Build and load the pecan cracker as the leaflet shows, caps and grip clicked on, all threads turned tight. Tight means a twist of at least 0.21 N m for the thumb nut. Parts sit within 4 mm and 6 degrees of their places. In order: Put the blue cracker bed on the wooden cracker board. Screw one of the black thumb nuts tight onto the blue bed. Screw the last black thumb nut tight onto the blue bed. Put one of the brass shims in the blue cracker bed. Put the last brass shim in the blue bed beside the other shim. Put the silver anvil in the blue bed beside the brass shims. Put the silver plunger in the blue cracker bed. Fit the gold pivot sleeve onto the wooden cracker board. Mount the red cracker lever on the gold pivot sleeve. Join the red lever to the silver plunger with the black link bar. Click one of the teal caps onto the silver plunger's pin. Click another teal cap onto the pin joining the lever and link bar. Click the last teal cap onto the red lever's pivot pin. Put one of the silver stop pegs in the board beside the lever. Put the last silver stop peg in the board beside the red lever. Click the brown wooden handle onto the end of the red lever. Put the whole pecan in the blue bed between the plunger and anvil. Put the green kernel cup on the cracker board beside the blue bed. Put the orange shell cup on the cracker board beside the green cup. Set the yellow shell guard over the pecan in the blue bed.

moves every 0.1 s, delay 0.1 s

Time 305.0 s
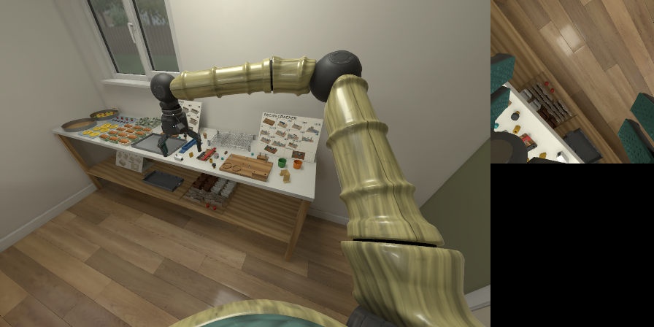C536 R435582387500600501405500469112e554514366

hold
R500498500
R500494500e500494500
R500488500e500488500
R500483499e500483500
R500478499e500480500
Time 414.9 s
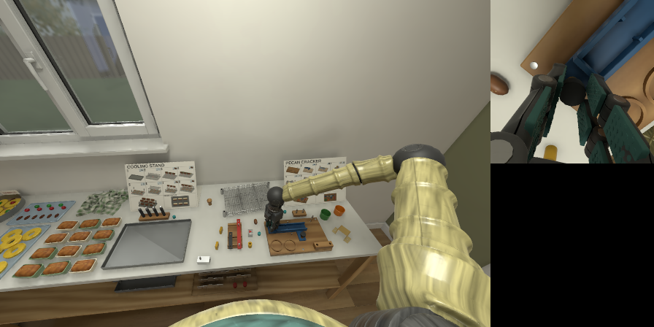C536 R533694379501600500553500415024e630570353

hold
R497500501500513501500
R497500501501525501500
R497500501501529500500e503507498
R497500501500528500500
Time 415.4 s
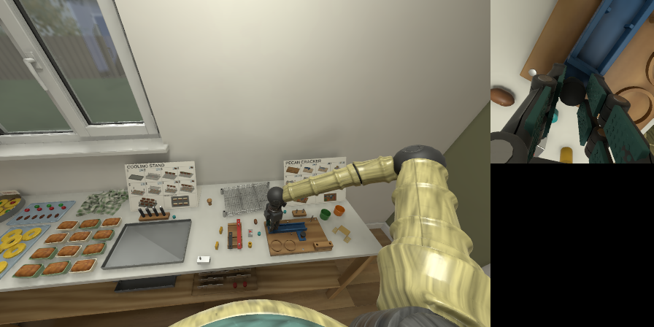C536 R533694379501600501532500405025e630571353

R497500501500518501500
hold
hold
R497500501501501500517
hold
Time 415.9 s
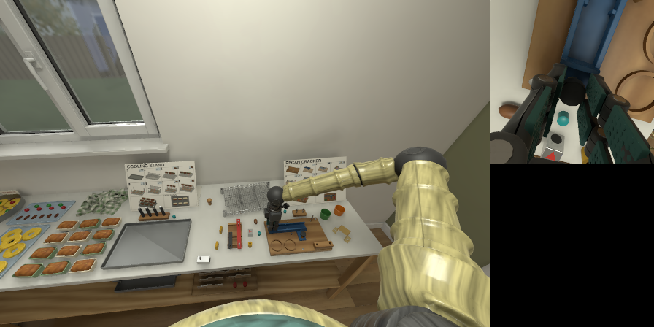C536 R533694379501600500512500401024e631572352

R497500501500501501500
hold
R500499499500498500500
R500499499500487500500
R500500500500475500500
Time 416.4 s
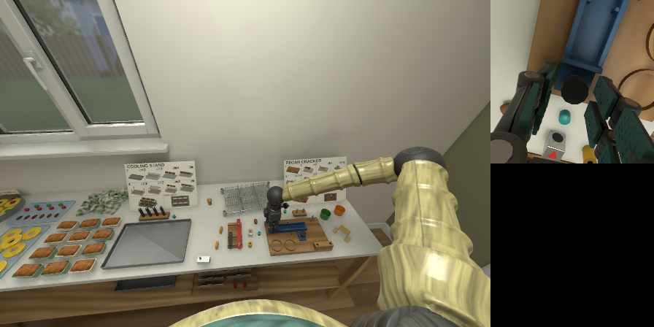C536 R532694379500600500519500402042e631572352

R500500500500464500500
R499499499500455500500
R500499499500452500500
R500499500500451500500e497495502
R500500500500451500500
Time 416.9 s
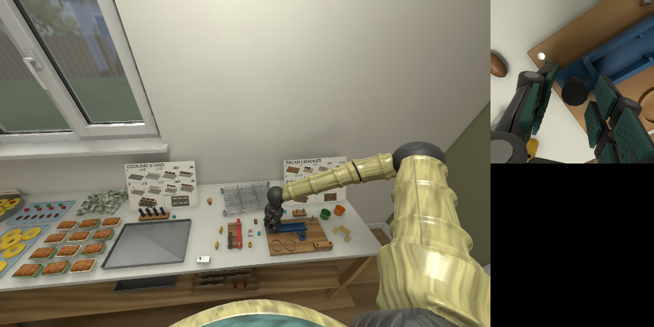C536 R533694379500600500579500439042e629568354

R500500500500452500500
R500500499500459500500
R500499500500469500500
R500500500500483500500
hold
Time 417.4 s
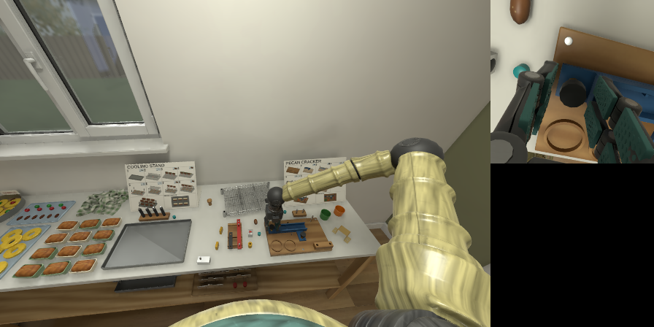C536 R533695379500600500599500510042e627566355

hold
R499499500500500500475
hold
hold
hold
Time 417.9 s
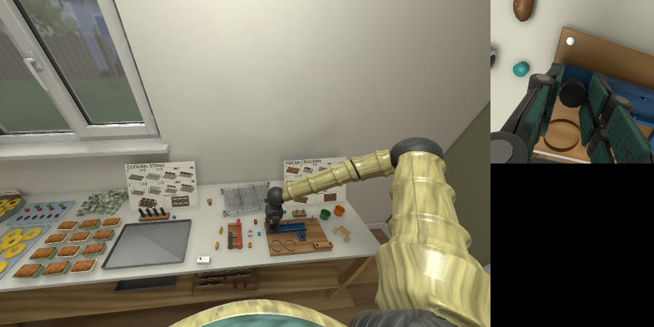C536 R533695379500600500599500511025e627565355

R499500499500502500500
R499500499500512500500
R499500499500523500500
R498500500500529500500e506506497
R498500501500528500500
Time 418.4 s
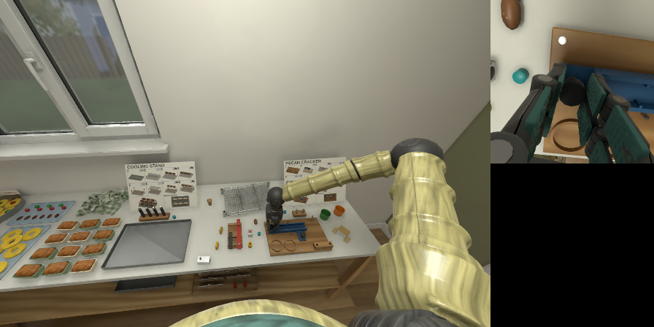C536 R533695379501600500599499489025e627566355

R499500501501518501500
hold
R498500500500503500500
hold
hold
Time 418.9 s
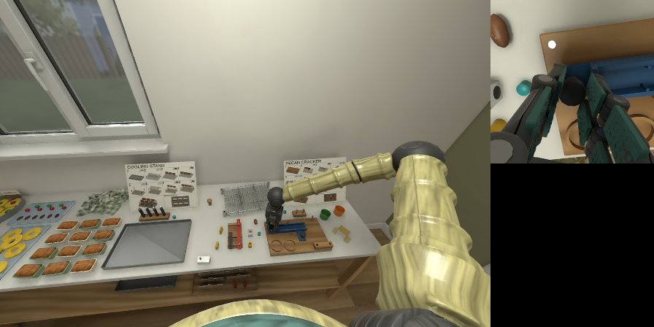C536 R533695379500600500595500468024e629568354

R498500501500501500517
hold
hold
hold
R500499499
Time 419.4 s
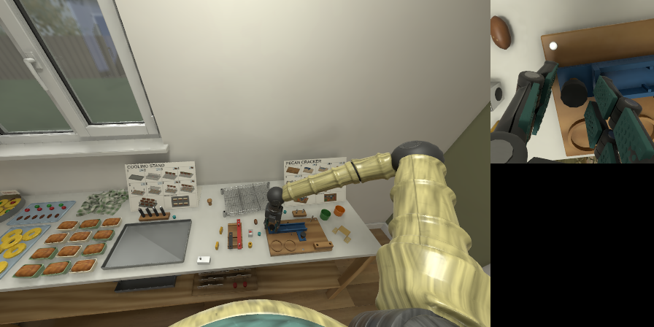C536 R533695379500600500595500468042e628568354

hold
hold
hold
R500501500500500500471
R500502500500500500460
hold
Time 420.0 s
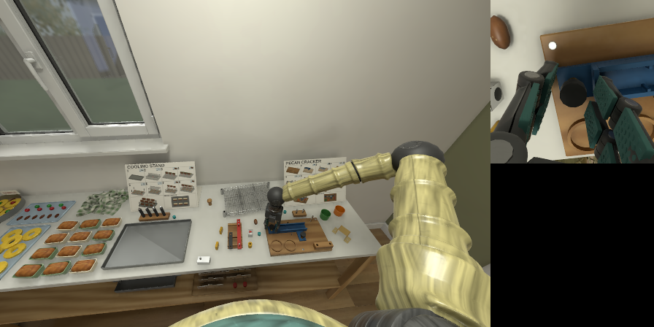C536 R533695379500600500595500467038e628568354

hold
hold
hold
hold
R498501500501509500500
R498501500501517500500
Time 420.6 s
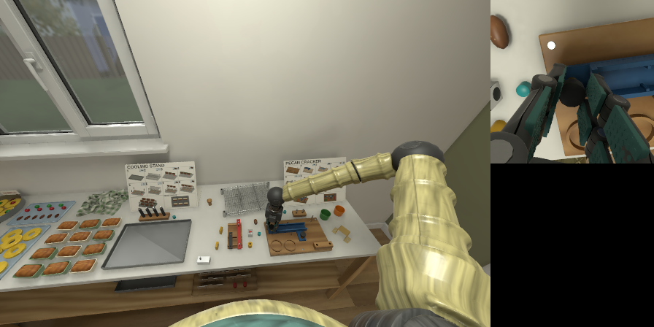C536 R533695379501600500594500466025e628568354

R498501501500521501500
R499501501500521501500
R499501501500514500500
hold
hold
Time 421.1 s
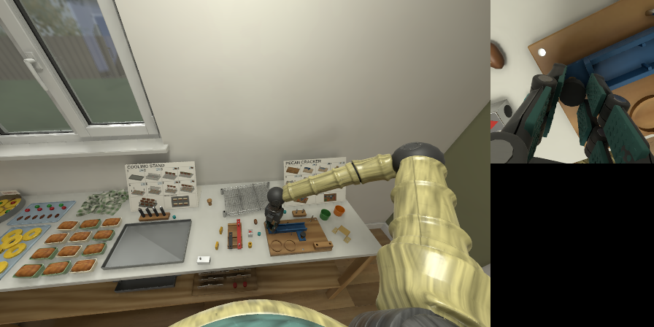C536 R533695379500600500581500441024e629569354

R498501501501511500500
R499501501501519500500
R499501501500522501500
R499501501500521501500
R499501501500514500500
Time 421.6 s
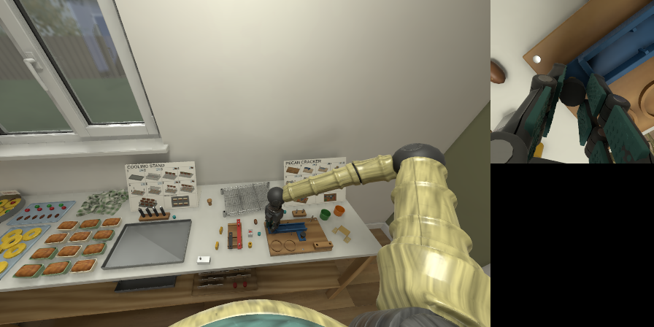C536 R533695379500600500564500423025e630570353

Re502504499
hold
hold
R499501501501502500517
hold
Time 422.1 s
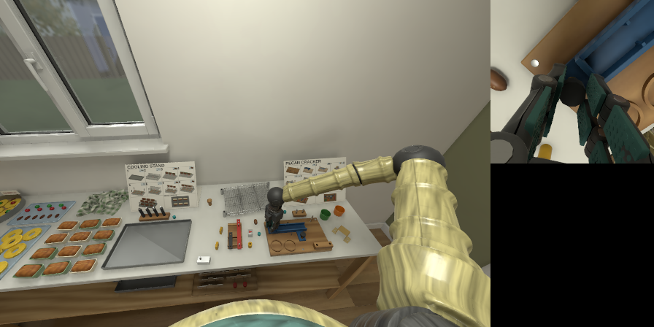C536 R533695379500600500559500419024e630571353

R499501500
hold
hold
hold
hold
R499491500500499500511
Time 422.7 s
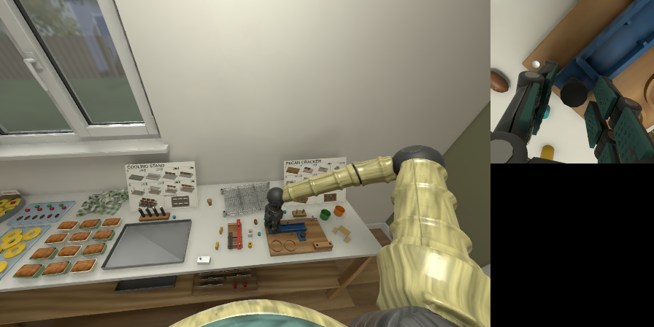C536 R533695379500600501558500418041e630571353

R499482500500497500500
R496479499500491501500
R491481499499485500500
R486485500499482500500
R482489500500481500500
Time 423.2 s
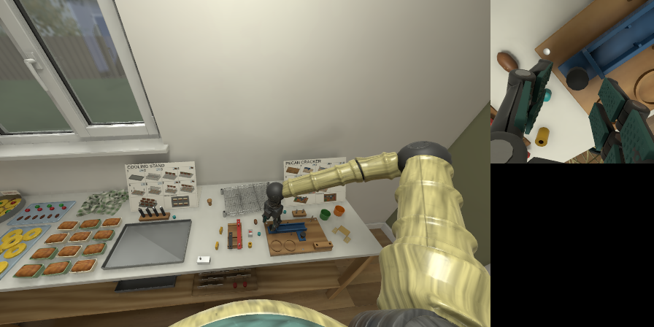C536 R529686379500600500573500432052e630566353

R481493500500481500500
R481494500500482500500
R480495500500482500500
R479496500500481500500
R479497500500481500500e483499511
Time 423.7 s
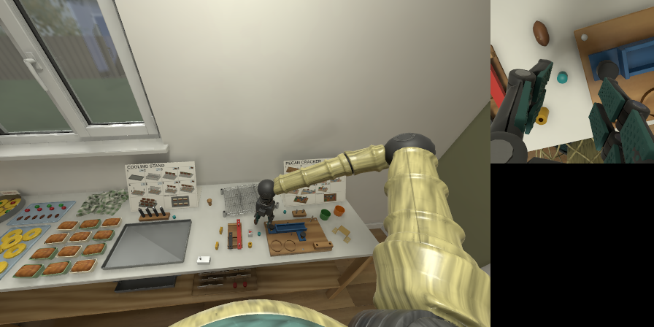C536 R520683379500600500591500458052e623563358

R479498499500482500500
R479499499500482500500
R479500499500481501500
R479500499500481501500
R480500500500481500500
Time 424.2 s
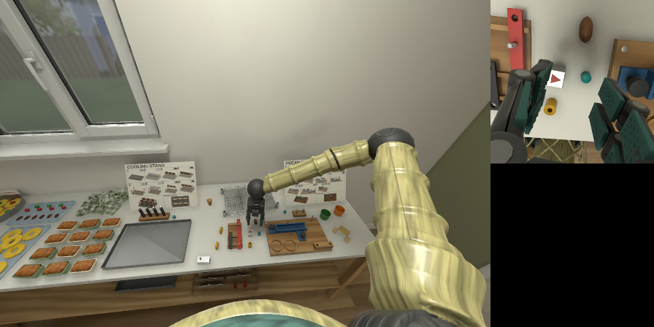C536 R508682379500600500600500497052e610562365

R479500500500481500500
R479501500500482500500
R479501499500482500500
R479500499500481500500
R480500500500481500500
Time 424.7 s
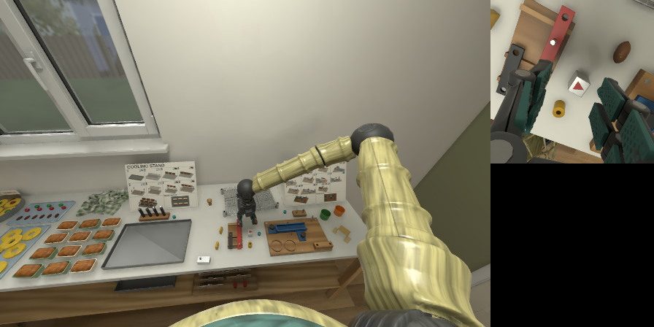C536 R497683378500600500596500529052e600561370

R480501500500482501500e482502507
R479501499500482501500e482502507
R479501499500481500500e481502507
R479501500500481500500
R480502500500482500500
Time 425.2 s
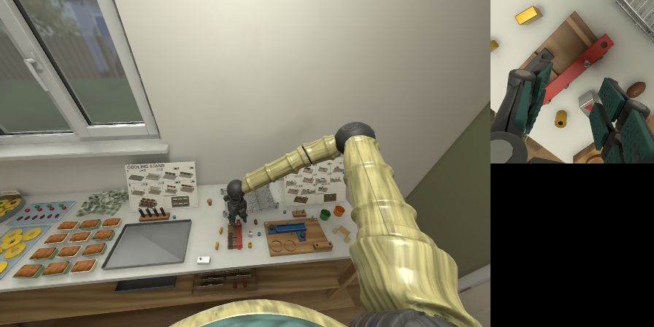C536 R486684378500600500579500561052e589561374

R480502500500482500500
R480503500500481500500
R480503499500481501500
R480504499500482501500
R481506500501482500500
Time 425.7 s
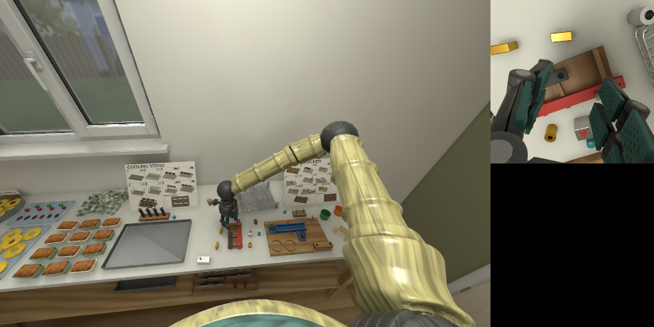C536 R475685378500600499553501585052e578562377

R481508499501481500500
R483511499500482500500
R486512500500483500500
R492511500500487501500
R497508500500491501500
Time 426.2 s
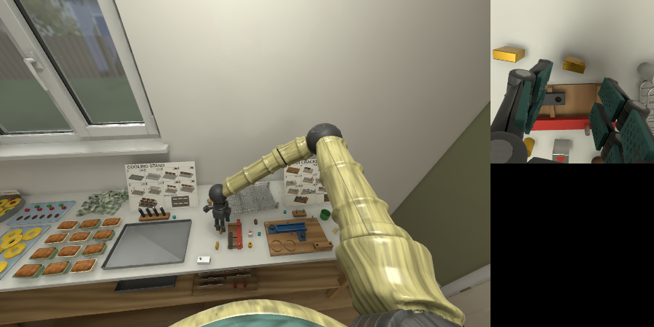C536 R466691378500600500522500598052e567565379

R500504500
hold
R500500499500500500500
hold
R500501500500500500487
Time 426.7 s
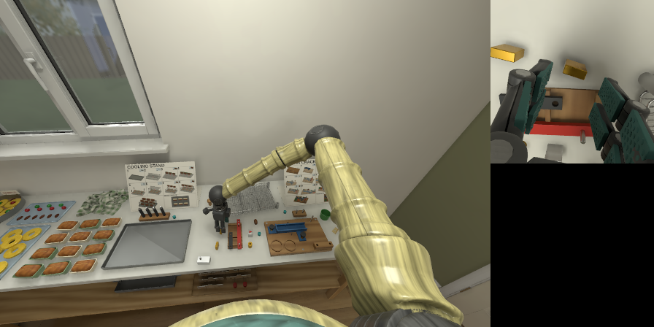C536 R466692378500600500516500599052e566566379

R500506500500501500500
R499511499500502499500e496509501
R499516499501503499500e497514501
R499517499e496512501
R500514499
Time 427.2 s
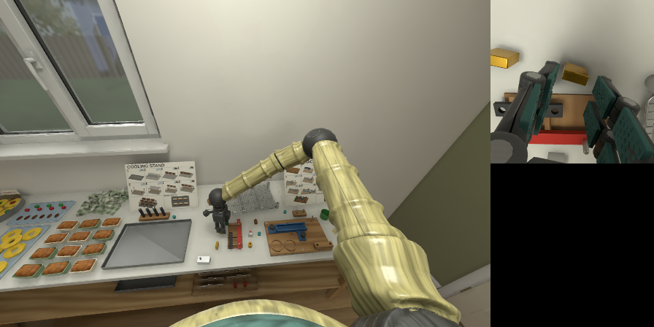C536 R466698378501600500519500598039e565569380

R500509500
R500506499
hold
hold
R500500500500500500481
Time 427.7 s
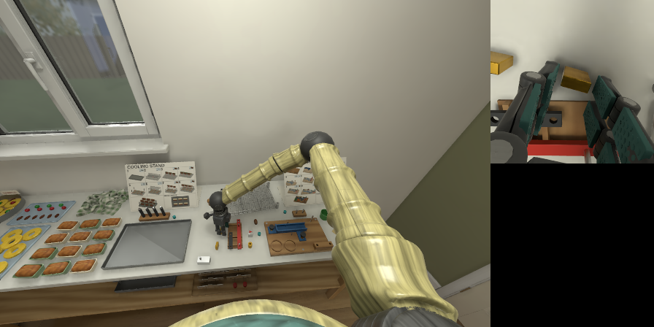C536 R466702378501600501519499598039e563573380

hold
hold
hold
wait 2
R500490499
R500479499500499500500
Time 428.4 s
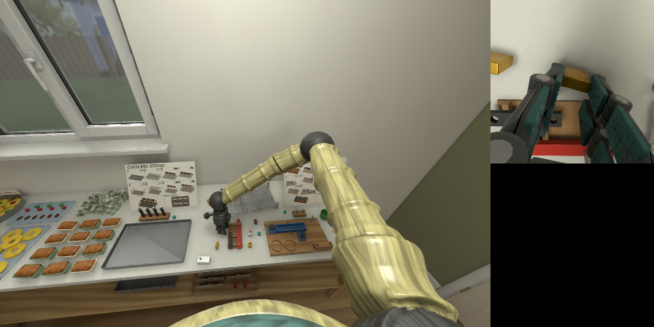C536 R466702378501600501519499598028e563573380

R504467500500498500500
R510459500500497500500
R521459500499496500500
R532464501499495500500
R542474501499495500500
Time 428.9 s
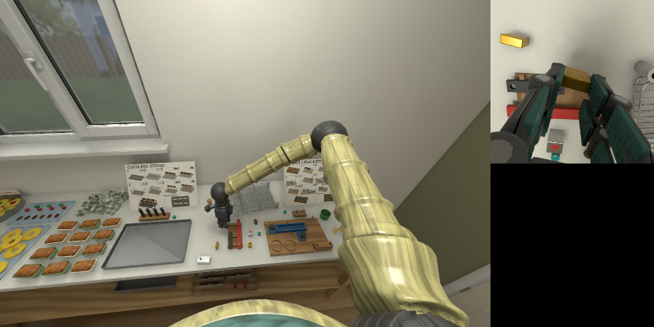C536 R473683378500600501514499599028e577558377

R548484501500495500500e549490485
R551493501500495499500e551496483
R552498501500496499500
R552501501500496500500
R552501501500495500500
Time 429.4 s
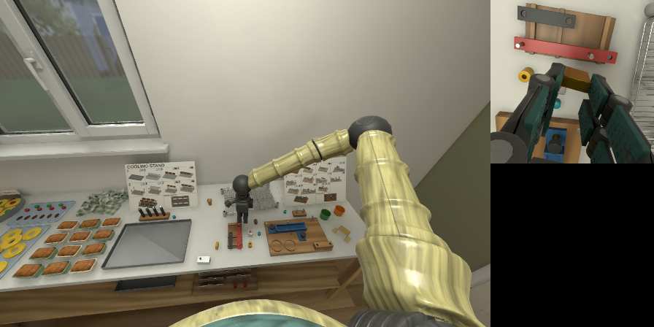C536 R500676379500600501505499600028e605554367

R552502500500495499500
R551502500500495499500
R551502501500495499500e545506471
R551503501500496499500
R549507501500496500500
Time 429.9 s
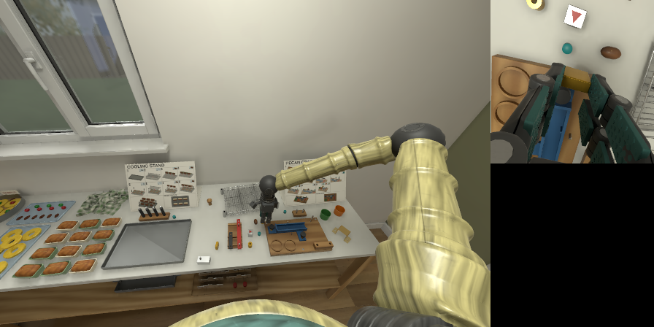C536 R528678379500600501495499600028e630557351

R543509500500496500500
R530511500500497499500
R517511500500498499500
R506507500
hold
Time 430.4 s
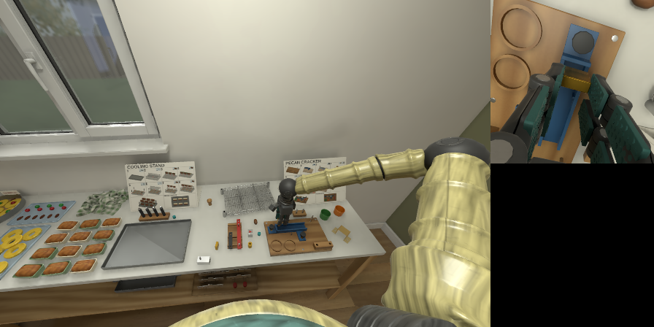C536 R545683380500600501490499599028e640560343

hold
hold
R499504500
R499509500
R499510500
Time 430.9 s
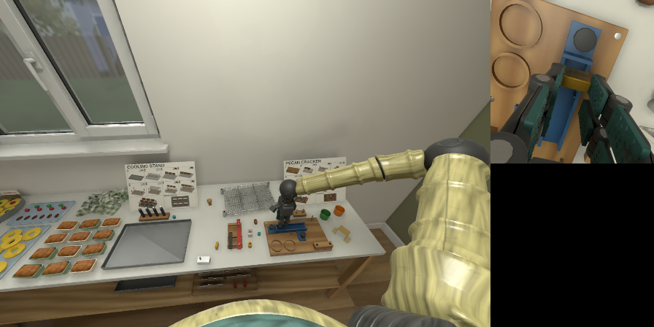C536 R546684380500600501489499599028e640560344

R499509500500500500500
R499512500
R499515500
R498512500
R497507499
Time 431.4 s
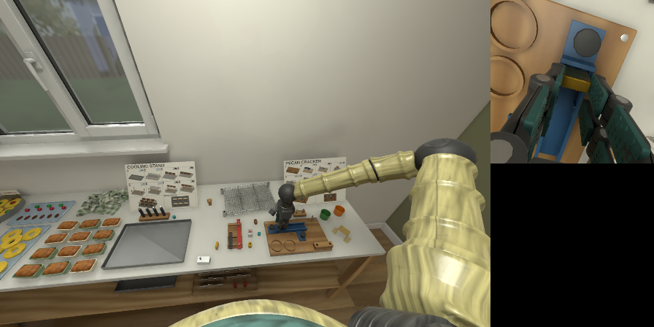C536 R545692380500600500489500599028e636562347

R497506498
R497506499e497505503
R498503500500500500500e499505501
hold
hold
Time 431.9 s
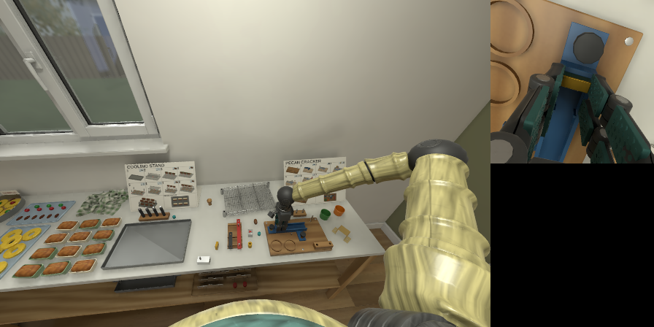C536 R545694380501600500489500599028e635564348

R498501500500500500510
R498501500500500500507
hold
hold
hold
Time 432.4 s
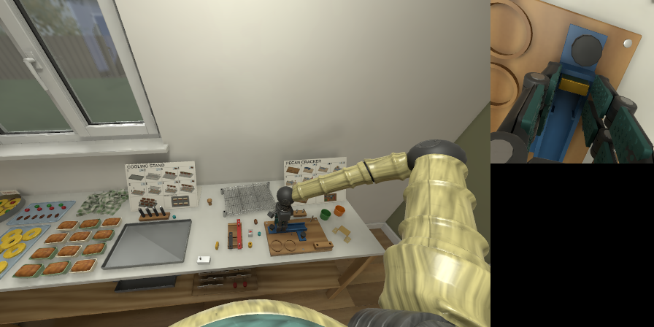C536 R544695380501600500489500599035e635564348

hold
hold
R499490500500500500517
R497480499
R488475496500501500500
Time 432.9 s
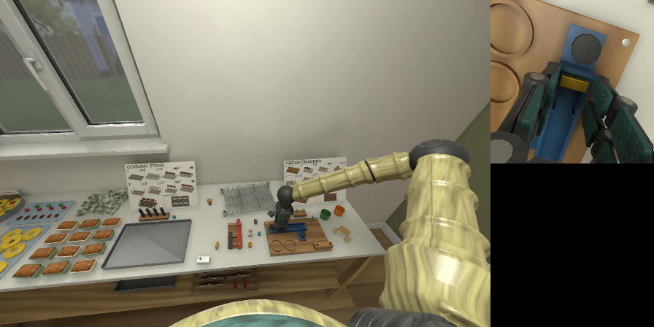C536 R544692380501600500489500599041e635563348

R477475493500502500500
R465481490500503500500
R455488487500503500500
R451494486499503500500e462497528
R451498486499503500500e459502528
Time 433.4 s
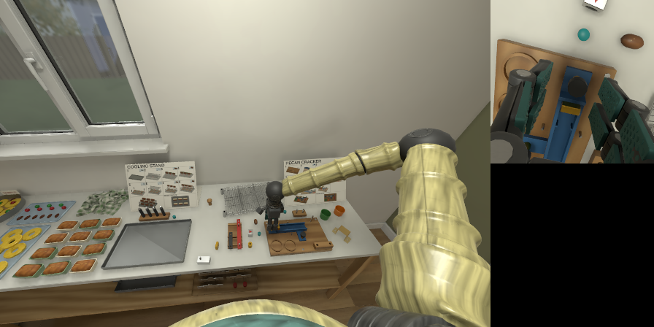C536 R525682374501600500494500600052e624558357

R452500486500503500500e457501527
R452501486500503500500e457502525
R451501486500503501500
R451501485500503501500
R452501485500503500500
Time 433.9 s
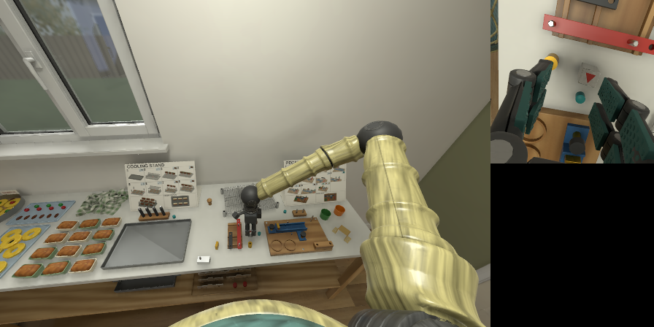C536 R501682367501600500500500600052e604558368

R452502486500503500500e453506518
R451504486500503501500e454511515
R452507486500503501500e453512513
R457511487500502501500
R463515490500502501500
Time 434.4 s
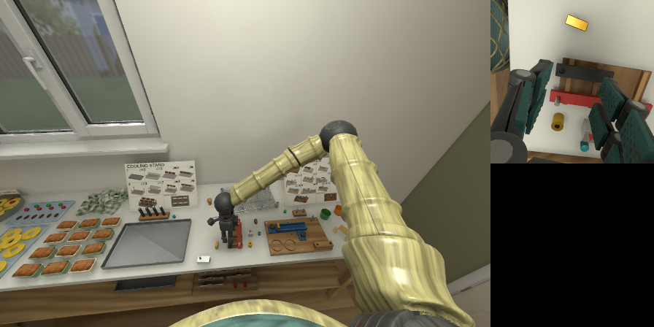C536 R473685358501600500506500600052e572562378

R475517492500502501500
R488515496
R497509499
hold
hold
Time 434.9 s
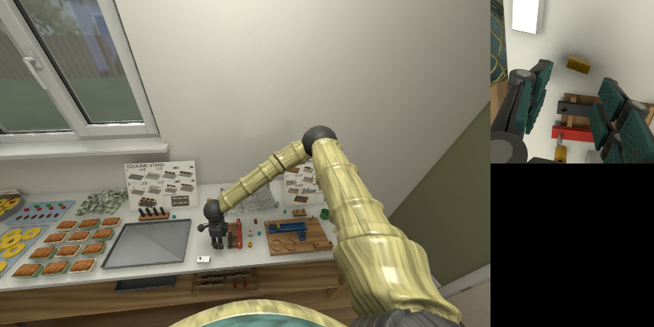C536 R465691356500600500508500600052e563567380

hold
R500506500500502500487
R500512500500504500500
R500516499500503500500
R500517499500502500500
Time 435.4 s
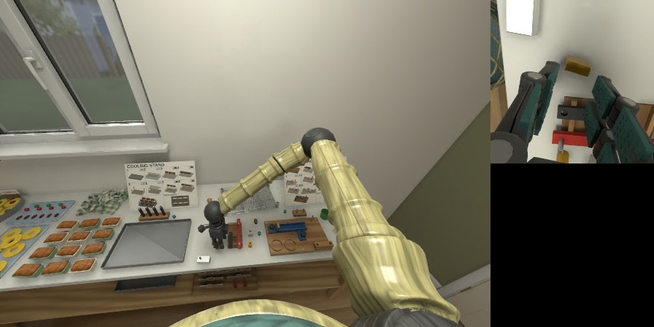C536 R466695356500600500511500599039e563569380

R500514500
R500510500
R501505500
hold
hold
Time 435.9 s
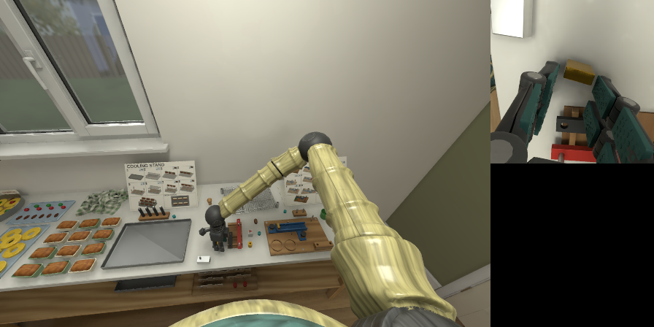C536 R466700356500600500512500599039e562573380

R500500500501500500481
hold
hold
hold
hold
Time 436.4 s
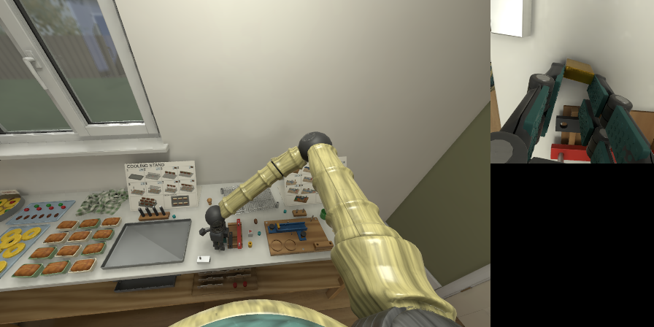C536 R466700356500600501512499599028e561573380

hold
R499491500
R500480500
R503468501500498500500
R509460501499497500500e520475496
R519459504499497500500
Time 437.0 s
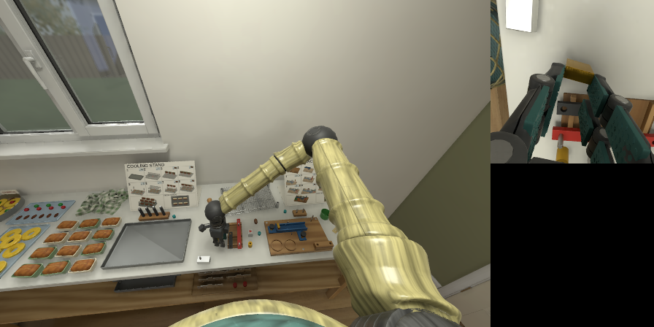C536 R467690356500600501511499599028e564567380

R530464508500497500500
R539474511500497500500
R544483513500497499500
R547491513500497499500e550492484
R549497513499497500500e552499481
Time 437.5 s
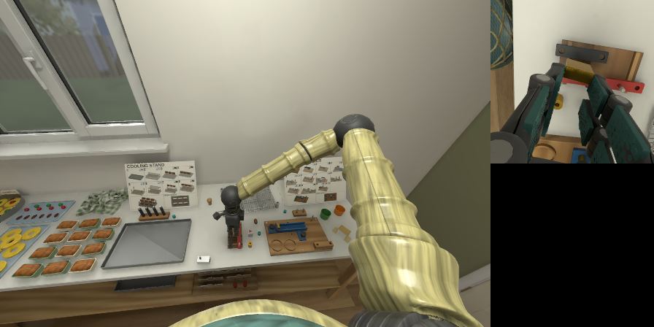C536 R489675363500600501504499600028e592555372

R549500514500497500500e551500479
R549502514500497499500
R548501513500497499500
R548501513500497500500
R549501512500497500500
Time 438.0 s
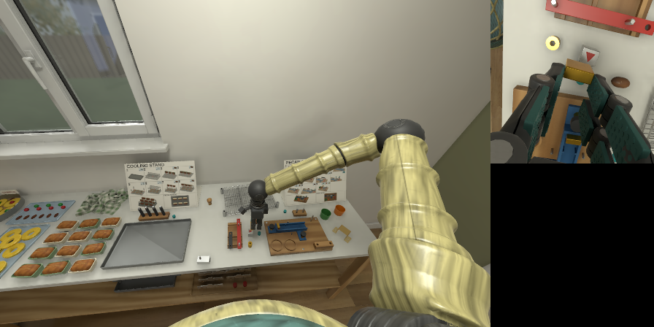C536 R513675370500600500499500600028e613554362

R549501513500497499500e543505471
R548502513500497499500
R547504513500497499500
R545507513501497499500
R541509511501497500500
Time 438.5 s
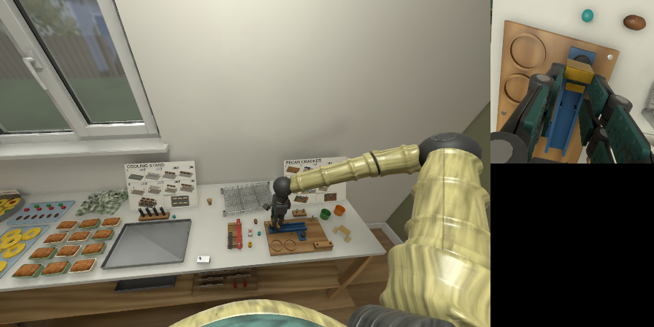C536 R540678377500600500493500600028e636557346

R529510507500498500500
R516511504
R505507502
hold
hold
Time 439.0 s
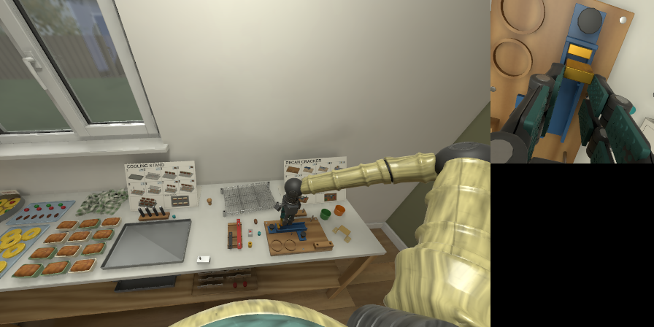C536 R551683381500600500491500600028e645560338

hold
R499504500501499500500
R499509500
R499510500
R499509500
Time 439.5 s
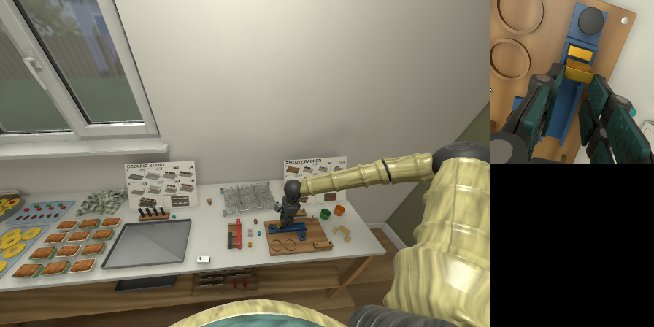C536 R551685381500600501490499599028e644561340

R500512499e498507503
R500515499
R498513500
R497508500
R496505499
